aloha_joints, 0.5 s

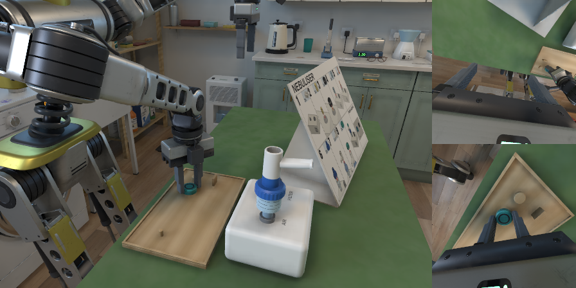R joints 89 16 -114 99 -95 66 124, 385 -28 846, 0 0 -100, 63 78 0, 35. L joints 129 51 -117 97 -66 92 -139, 441 268 1118, 0 0 -100, 0 -100 0, 110. Torso joints 434. Camera 638 -601 1251, -28 86 -43, 95 31 1
[2.257, 0.889, -2.043, 1.695, -1.151, 1.607, -2.430, 1.00, 1.548, 0.280, -1.991, 1.731, -1.662, 1.154, 2.157, 0.32, 0.434]

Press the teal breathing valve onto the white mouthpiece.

[2.257, 0.888, -2.043, 1.694, -1.151, 1.607, -2.430, 1.00, 1.603, 0.310, -1.951, 1.758, -1.606, 1.202, 2.130, 0.22, 0.434]
